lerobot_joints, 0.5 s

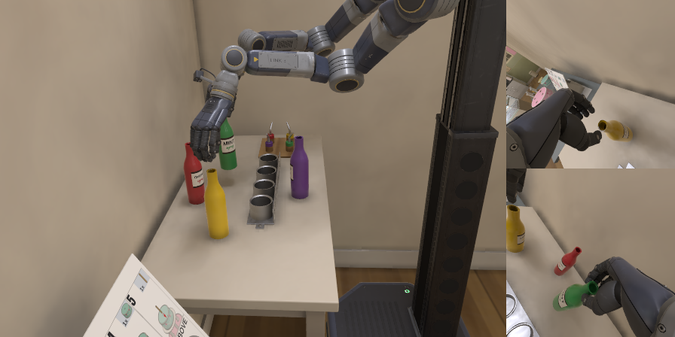R joints 33 53 -75 82 38 -62 21, 585 -95 256, 1 -1 -100, 92 39 0, 19, tips 16 31 124, 22 66 126, 4 66 125, -12 61 122, -28 63 109. L joints -48 51 64 73 -73 -73 49, 577 193 252, -1 0 -100, -51 -86 0, 36, tips 15 -21 124, 21 -72 125, 4 -72 125, -12 -73 122, -27 -75 109. Torso joints 781. Base. Camera 348 1149 675, 11 -89 -44, -99 -9 -7
{"right_j1.pos": 33.3, "right_j2.pos": 53.2, "right_j3.pos": -75.2, "right_j4.pos": 81.7, "right_j5.pos": 38.2, "right_j6.pos": -61.6, "right_j7.pos": 20.6, "right_grip.pos": 20, "right_thumb_x.pos": 15.9, "right_thumb_y.pos": 31.4, "right_thumb_z.pos": 123.8, "right_index_x.pos": 22.0, "right_index_y.pos": 65.8, "right_index_z.pos": 125.5, "right_middle_x.pos": 4.3, "right_middle_y.pos": 66.0, "right_middle_z.pos": 125.3, "right_ring_x.pos": -12.4, "right_ring_y.pos": 60.8, "right_ring_z.pos": 121.7, "right_little_x.pos": -27.9, "right_little_y.pos": 62.8, "right_little_z.pos": 109.1, "left_j1.pos": -48.1, "left_j2.pos": 51.1, "left_j3.pos": 64.2, "left_j4.pos": 72.7, "left_j5.pos": -72.6, "left_j6.pos": -73.1, "left_j7.pos": 49.4, "left_grip.pos": 38, "left_thumb_x.pos": 15.1, "left_thumb_y.pos": -21.0, "left_thumb_z.pos": 124.4, "left_index_x.pos": 21.0, "left_index_y.pos": -72.3, "left_index_z.pos": 125.4, "left_middle_x.pos": 4.1, "left_middle_y.pos": -72.4, "left_middle_z.pos": 124.9, "left_ring_x.pos": -12.4, "left_ring_y.pos": -73.3, "left_ring_z.pos": 121.7, "left_little_x.pos": -27.5, "left_little_y.pos": -75.4, "left_little_z.pos": 109.1, "t1.pos": 780.8, "forward.pos": 0.0, "left.pos": 0.0, "turn_left.pos": 0.0}

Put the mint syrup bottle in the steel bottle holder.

{"right_j1.pos": 36.2, "right_j2.pos": 52.7, "right_j3.pos": -80.5, "right_j4.pos": 88.6, "right_j5.pos": 49.2, "right_j6.pos": -59.6, "right_j7.pos": 3.7, "right_grip.pos": 5, "right_thumb_x.pos": 17.4, "right_thumb_y.pos": 50.2, "right_thumb_z.pos": 117.5, "right_index_x.pos": 20.3, "right_index_y.pos": 53.4, "right_index_z.pos": 122.1, "right_middle_x.pos": 4.7, "right_middle_y.pos": 58.5, "right_middle_z.pos": 123.0, "right_ring_x.pos": -12.4, "right_ring_y.pos": 60.8, "right_ring_z.pos": 121.8, "right_little_x.pos": -27.8, "right_little_y.pos": 63.6, "right_little_z.pos": 109.2, "left_j1.pos": -48.1, "left_j2.pos": 51.1, "left_j3.pos": 64.2, "left_j4.pos": 72.7, "left_j5.pos": -72.6, "left_j6.pos": -73.0, "left_j7.pos": 49.4, "left_grip.pos": 38, "left_thumb_x.pos": 14.9, "left_thumb_y.pos": -20.6, "left_thumb_z.pos": 124.6, "left_index_x.pos": 20.9, "left_index_y.pos": -72.5, "left_index_z.pos": 125.5, "left_middle_x.pos": 4.1, "left_middle_y.pos": -72.2, "left_middle_z.pos": 124.6, "left_ring_x.pos": -12.4, "left_ring_y.pos": -73.2, "left_ring_z.pos": 121.7, "left_little_x.pos": -27.4, "left_little_y.pos": -75.7, "left_little_z.pos": 109.0, "t1.pos": 781.4, "forward.pos": 0.1, "left.pos": 0.0, "turn_left.pos": 0.0}
